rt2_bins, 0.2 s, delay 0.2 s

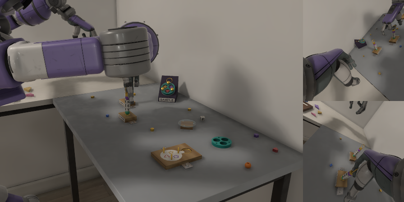R 491 -31 887, 1 -1 -100, 38 93 0, 66, tips 9 -19 120, 19 31 93, 4 93 125, -10 40 66. L 450 320 1001, 0 0 -100, -92 39 0, 36, tips 15 -21 125, 24 -72 125, 6 -72 125, -10 -40 66. Base. Camera 98 -922 1214, 45 83 -34, 88 -47 0

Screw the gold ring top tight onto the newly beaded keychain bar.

0 127 127 128 128 128 60 80 128 128 128 128 128 128 128 128 128 128 128 128 128 128 128 128 128 128 158 128 128 128 128 128 128 128 128 128 128 128 128 128 128 128
